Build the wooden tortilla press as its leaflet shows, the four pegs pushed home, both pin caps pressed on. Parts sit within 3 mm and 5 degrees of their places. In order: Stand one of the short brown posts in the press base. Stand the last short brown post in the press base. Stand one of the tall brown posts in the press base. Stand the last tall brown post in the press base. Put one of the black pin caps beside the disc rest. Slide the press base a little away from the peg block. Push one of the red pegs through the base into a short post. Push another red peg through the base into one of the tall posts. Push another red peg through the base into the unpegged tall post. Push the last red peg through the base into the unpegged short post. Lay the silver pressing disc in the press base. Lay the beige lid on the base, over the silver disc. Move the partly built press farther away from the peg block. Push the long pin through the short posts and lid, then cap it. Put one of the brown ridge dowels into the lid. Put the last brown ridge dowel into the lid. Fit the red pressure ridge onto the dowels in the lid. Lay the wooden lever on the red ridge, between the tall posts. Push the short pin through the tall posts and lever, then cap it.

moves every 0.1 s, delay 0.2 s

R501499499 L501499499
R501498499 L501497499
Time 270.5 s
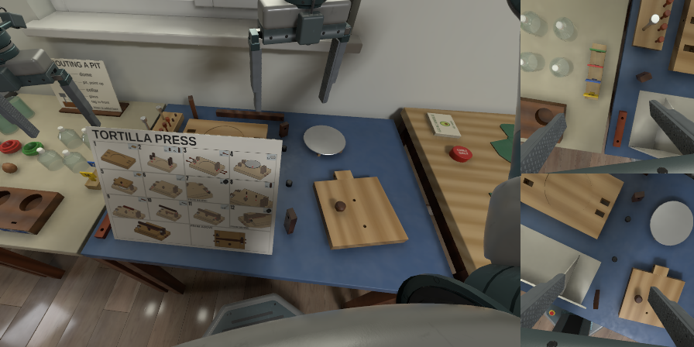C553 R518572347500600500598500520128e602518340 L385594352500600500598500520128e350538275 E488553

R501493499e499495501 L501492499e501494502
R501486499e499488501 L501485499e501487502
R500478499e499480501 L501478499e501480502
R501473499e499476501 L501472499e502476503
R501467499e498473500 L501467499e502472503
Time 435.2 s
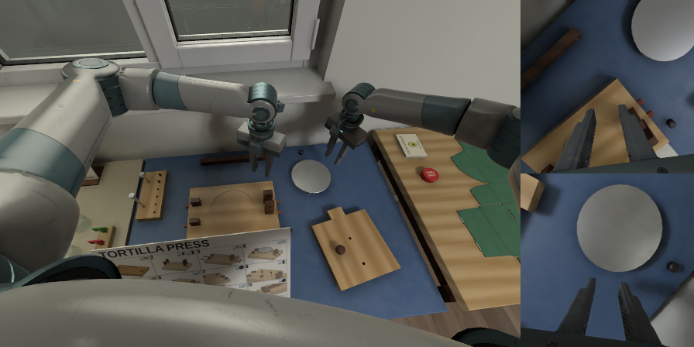C558 R570671374500600499443500582036e620574312 L507656349500600497587498451035e425576348 E509557

L541523500502522500500
L539522499502521499500
L536520499502519499500
L528515499501515499500
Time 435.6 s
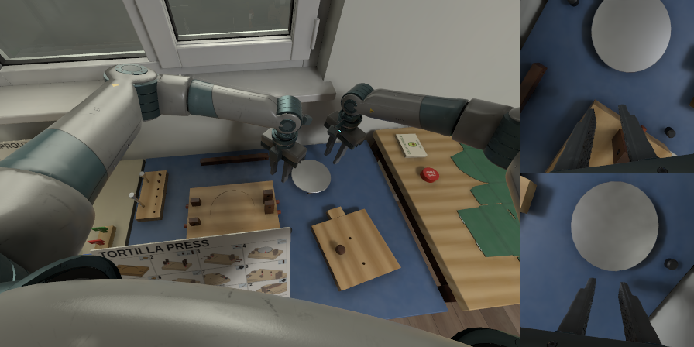C558 R569671375500600500444500583036e620574312 L522665350499600498570499429035e441579348 E509557

L520510499501511499500
L510505499
hold
hold
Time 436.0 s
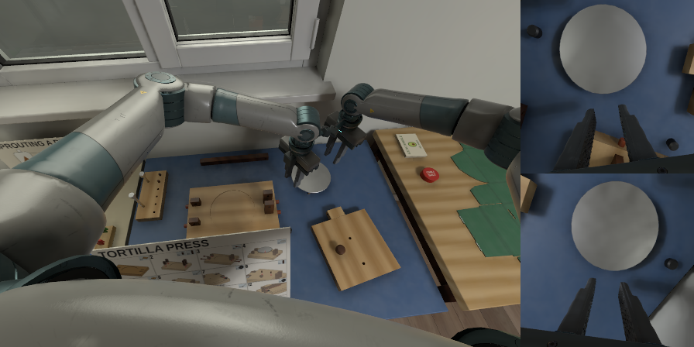C558 R569671375499600500444500583036e620574312 L531670350500600499557499418035e449582347 E509557

hold
hold
hold
R499499499 L499499500
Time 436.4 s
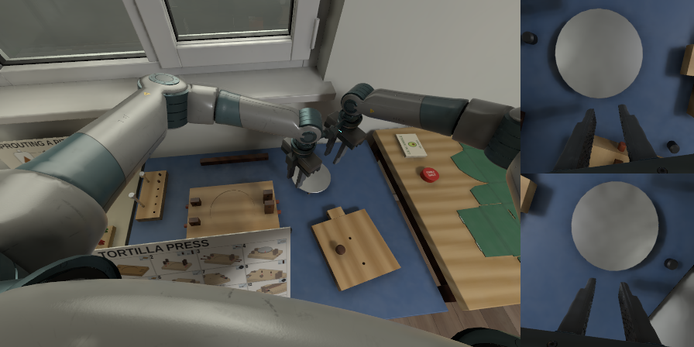C558 R569671375499600500444500583036e620574312 L532671350500600500556499417035e449582347 E509557

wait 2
R499501499 L498501500
R499504499500500499500 L498504499
R499508500 L498510499
R499512500 L498513499501500501500
R499515500 L498516499
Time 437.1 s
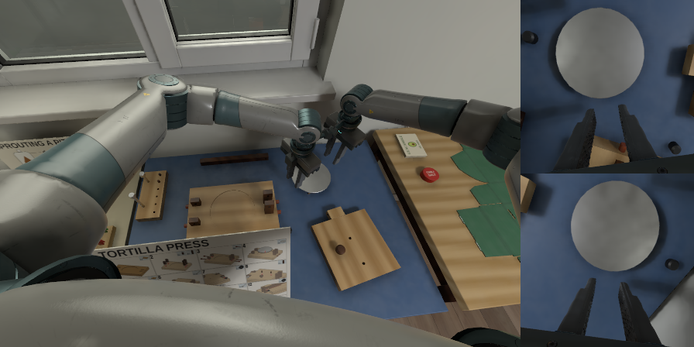C557 R569672375500600500444500583036e619575312 L532672350500600500556499417035e449583347 E509557

R499516499 L498517498e504508497
R499516499 L499516499
R498514499 L500514500
R498510498 L501510500
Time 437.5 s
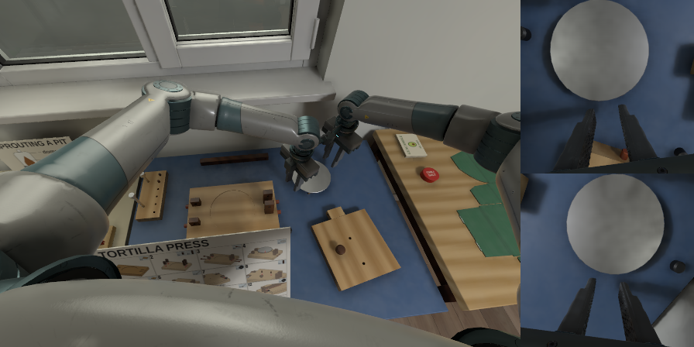C558 R569678375500600500444500583036e617578312 L531678350499600500556501417035e450586346 E509557

R497507497 L501507500
R496503496 L503504501
R494501495 L504501502
R493499495 L505500503
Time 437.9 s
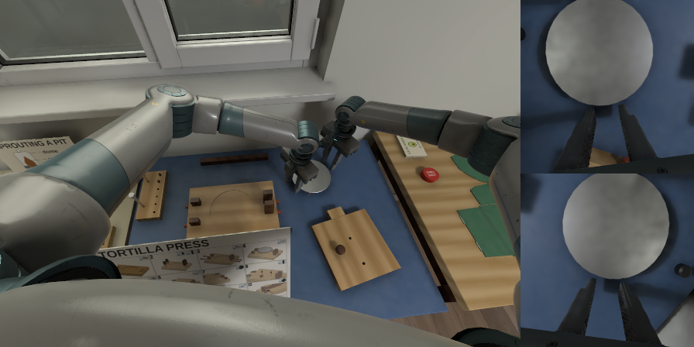C558 R568682374500600500444500583036e616580312 L532682350499600500556501417035e452588345 E509557

R493499495 L505499503
R492499495 L506499504
L506498505
R491500494 L506498505501500498500
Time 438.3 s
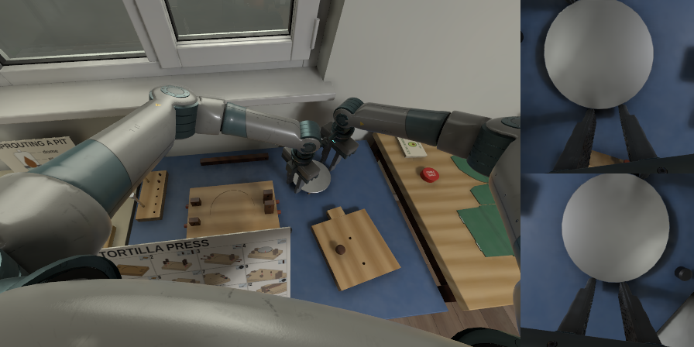C557 R568682374502600501444500583036e616580313 L533682351498600499556500417035e454588345 E509557

R491500494
hold
hold
R491497494 L506495504
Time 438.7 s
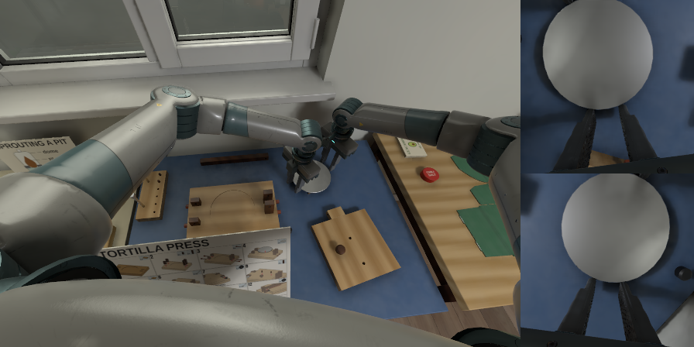C557 R568682374503600502444500583035e616580313 L533682351498600498554500416036e454588345 E509557

R491493494 L506491504
R490486493 L504484503
R487479491 L502476501
R480472486 L495469497
R473466482e500483505 L487463493e479479508
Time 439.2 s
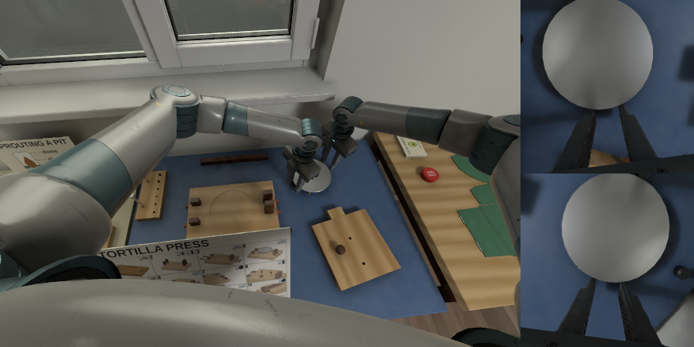C558 R568679374503600502444500583036e617578312 L533680350497600498555500416036e453586346 E509557

R465463478 L479460489
R459462476 L474459486502498497500
R455463475497498502500 L470460484502497497500
R452464475 L468460483502496497500
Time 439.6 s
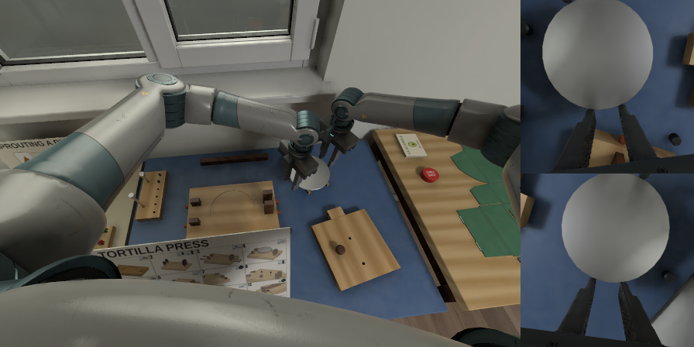C558 R561668370503600502444500583036e618571314 L526669346497600499554500416036e443579348 E509557

R450466475497497503500 L466462483502496498500
R448468476498497503500 L465465483501495498500
R446471476498496503500 L464468483501495498500e460482498
R445474477497495503500 L462472483501494498500e458482496
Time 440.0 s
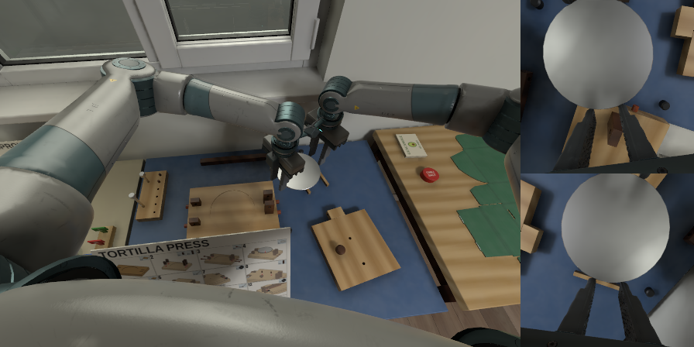C558 R547655363503600502442500582036e614566318 L513656339498600499557501418036e430573349 E509557

R443478476497495503500 L460475483502494498500
R441482476497495503500 L459480483502493498500
R441488476498495503500e461498516 L458486483502493498500
R440494476498495503500e459500515 L458492483502493497500
